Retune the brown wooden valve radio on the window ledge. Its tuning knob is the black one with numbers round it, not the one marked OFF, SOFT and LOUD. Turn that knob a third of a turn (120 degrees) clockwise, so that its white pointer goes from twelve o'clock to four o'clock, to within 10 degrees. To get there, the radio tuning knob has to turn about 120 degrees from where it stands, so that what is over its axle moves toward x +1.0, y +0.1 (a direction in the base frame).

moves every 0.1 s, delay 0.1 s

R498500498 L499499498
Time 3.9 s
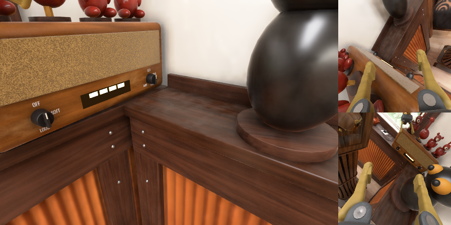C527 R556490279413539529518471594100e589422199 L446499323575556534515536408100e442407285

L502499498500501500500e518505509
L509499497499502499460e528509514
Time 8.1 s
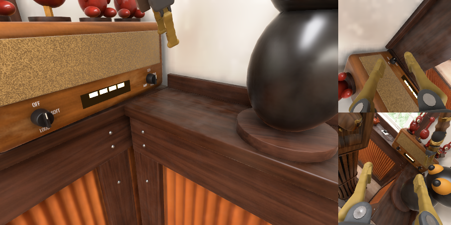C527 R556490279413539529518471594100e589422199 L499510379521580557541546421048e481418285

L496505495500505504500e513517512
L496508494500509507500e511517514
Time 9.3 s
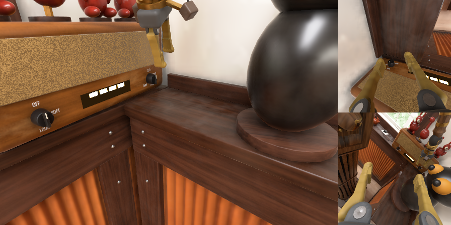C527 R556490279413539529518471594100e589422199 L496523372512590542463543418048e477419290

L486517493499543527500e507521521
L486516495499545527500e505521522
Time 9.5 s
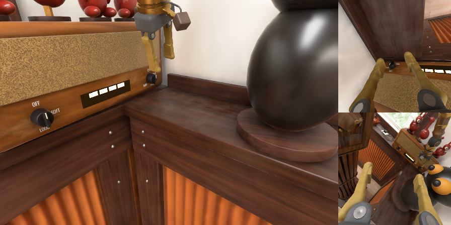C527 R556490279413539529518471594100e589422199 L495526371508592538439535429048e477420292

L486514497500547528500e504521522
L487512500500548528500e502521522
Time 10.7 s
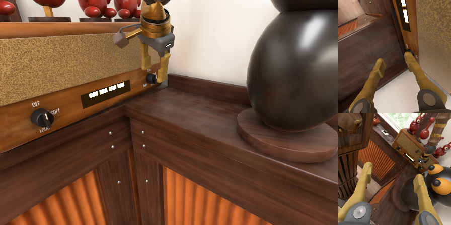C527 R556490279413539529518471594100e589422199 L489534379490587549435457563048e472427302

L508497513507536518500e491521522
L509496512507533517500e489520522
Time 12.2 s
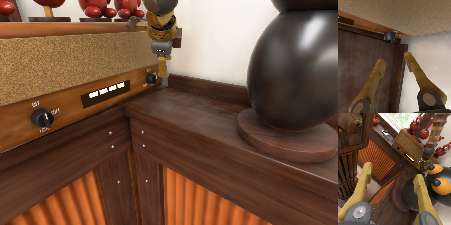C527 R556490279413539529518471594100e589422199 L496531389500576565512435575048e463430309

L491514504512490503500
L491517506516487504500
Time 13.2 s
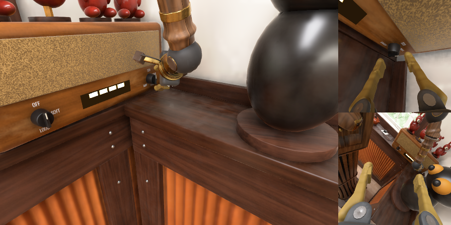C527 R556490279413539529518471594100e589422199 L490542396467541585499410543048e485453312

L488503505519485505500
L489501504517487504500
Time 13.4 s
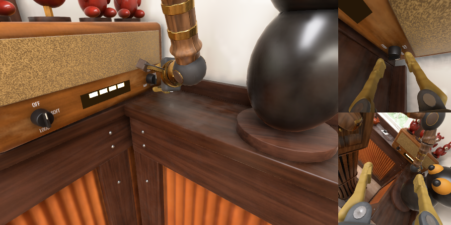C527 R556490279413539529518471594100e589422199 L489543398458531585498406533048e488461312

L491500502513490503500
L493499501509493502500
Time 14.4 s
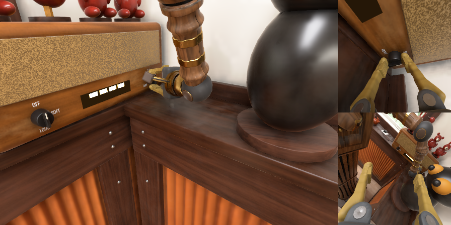C527 R556490279413539529518471594100e589422199 L486544400445514582499401516032e491473312

hold
hold
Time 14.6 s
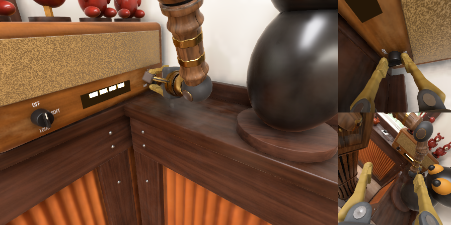C527 R556490279413539529518471594100e589422199 L486544400445514582499401516032e491473312

hold
L499499497498500503500
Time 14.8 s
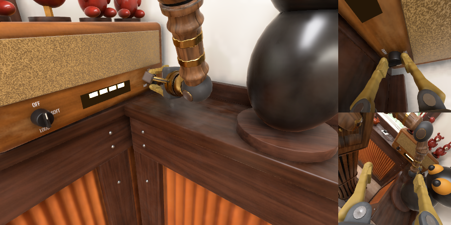C527 R556490279413539529518471594100e589422199 L486544400445514582499401516032e491473312

L499499498495500507500
L498498497491499512500
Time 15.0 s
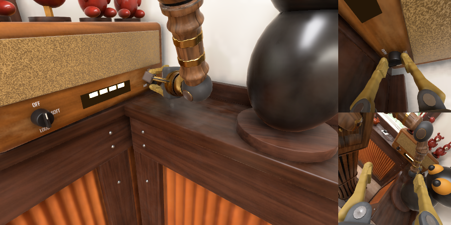C527 R556490279413539529518471594100e589422199 L486544400445514582500401517032e491473312

L498498497488499516500
L499498497486498518500
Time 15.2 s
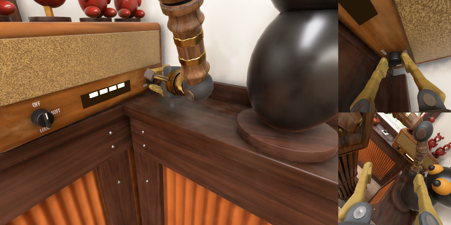C527 R556490279413539529518471594100e589422199 L486544400443515581506403523032e491473312

L499498497485498520500
L499498497485499520500
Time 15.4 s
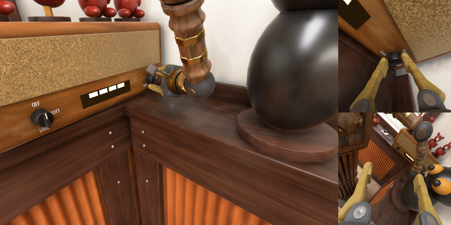C527 R556490279413539529518471594100e589422199 L485544400441517579515406531031e491473312

L499498496485500520500
R499499498 L499498496485500519500
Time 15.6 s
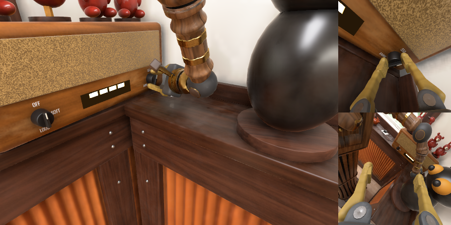C527 R556490279413539529518471594100e589422199 L485544400438517577525411539031e491475312

L499499495485500520500
L498499495485500520500
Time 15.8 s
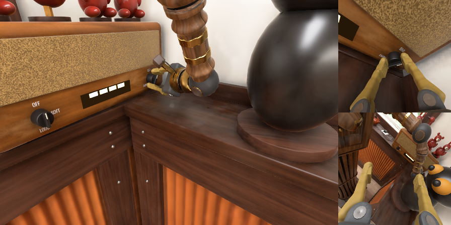C527 R556490279413539529518471594100e589422199 L485544400436518575532418547031e491475312

L498500494484501521500
L497500494484501520500
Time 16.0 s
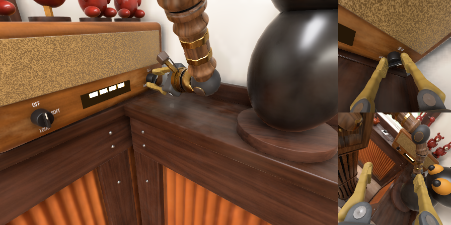C527 R556490279413539529518471594100e589422199 L485544400433517573540426554031e491477312

L497501493484502520500
L496501493484502519500
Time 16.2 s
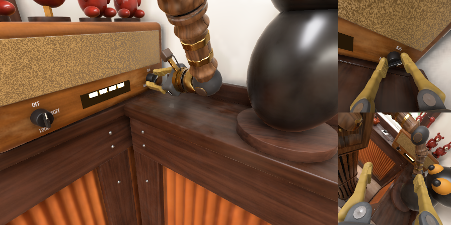C527 R556490279413539529518471594100e589422199 L485544400432516571548436561031e491478312

L496502492484502519500
L495502492483502519500e496536502
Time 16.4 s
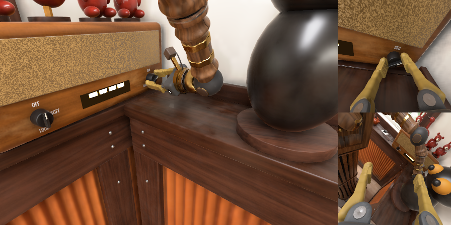C527 R556490279413539529518471594100e589422199 L485544400430516570554447566031e491480312

L495503492483502519500
L495503491483502519500
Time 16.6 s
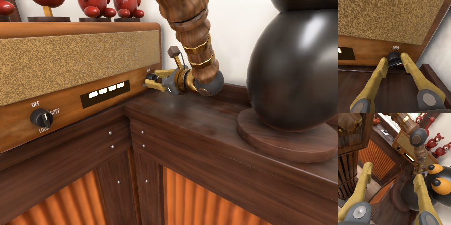C527 R556490279413539529518471594100e589422199 L485543400429515569559459570031e491481312

L494503491483503519500
L494503491483503519500
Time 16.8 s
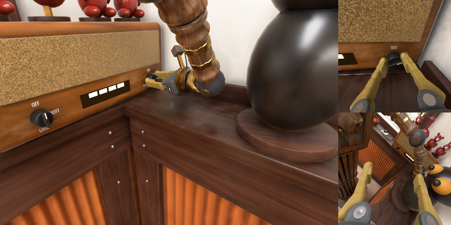C527 R556490279413539529518471594100e589422199 L485543400427514567562472573031e490483313

L494504491483503518500
L493504490483503518500
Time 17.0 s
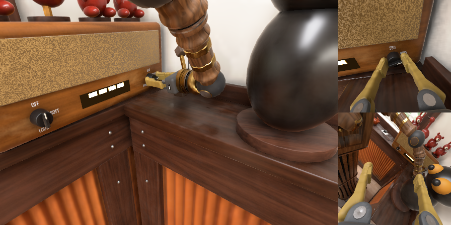C527 R556490279413539529518471594100e589422199 L485543400427512567565485574032e490484312

L493504490482503517500
L493504490482503517500
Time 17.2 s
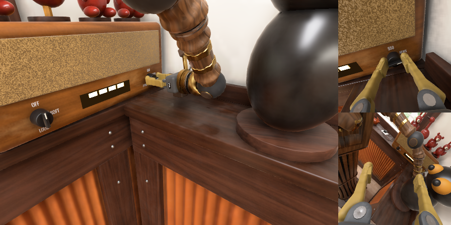C527 R556490279413539529518471594100e589422199 L485543400426511566567498575032e490486312

L493504490482503517500
L493504490482504517500
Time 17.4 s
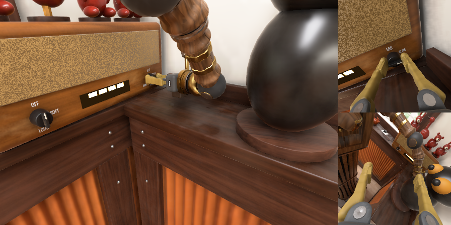C527 R556490279413539529518471594100e589422199 L485543400426510566567512574032e490487312

L492504490482504516500
L492504490482504516500
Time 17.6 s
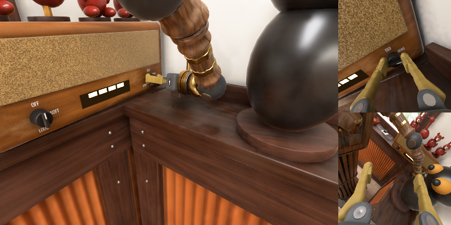C527 R556490279413539529518471594100e589422199 L485543400425509566566525571032e491488312

L492504490482504516500
L492504490482503516500
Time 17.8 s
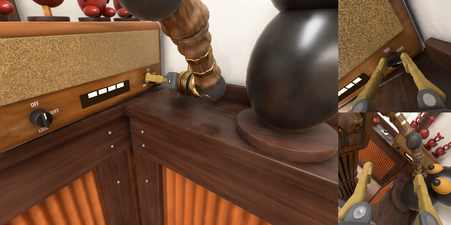C527 R556490279413539529518471594100e589422199 L485543400426508567564537567032e491488311

L492504490483503515500
L492504490485503512500
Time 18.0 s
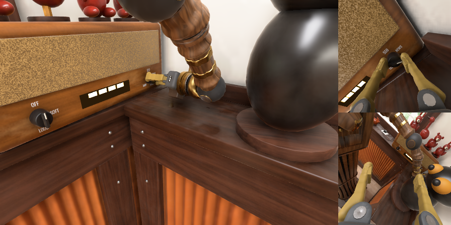C527 R556490279413539529518471594100e589422199 L485543400426507567561549562032e491488311

L492504490489502509500
hold
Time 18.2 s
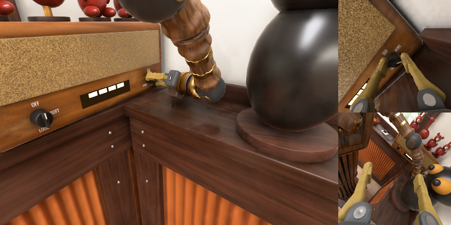C527 R556490279413539529518471594100e589422199 L486543400427506568558558557032e491489311

hold
hold
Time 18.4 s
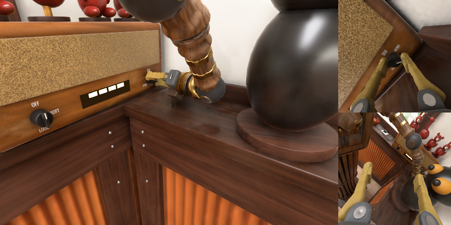C527 R556490279413539529518471594100e589422199 L486543400427506568557561556032e491489311

hold
L492504490497500500516
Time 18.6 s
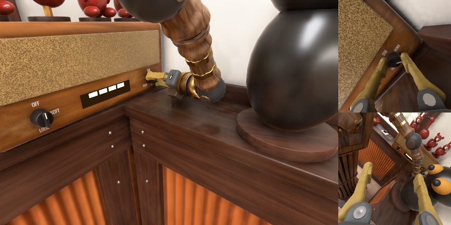C527 R556490279413539529518471594100e589422199 L486543400427506568557561556032e491489311

hold
hold
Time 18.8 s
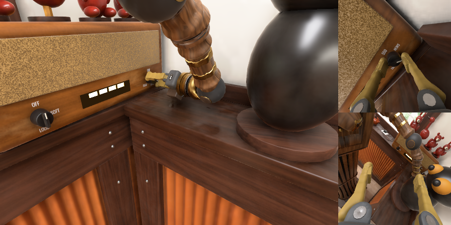C527 R556490279413539529518471594100e589422199 L486544399427507568557561555041e491489311

hold
hold
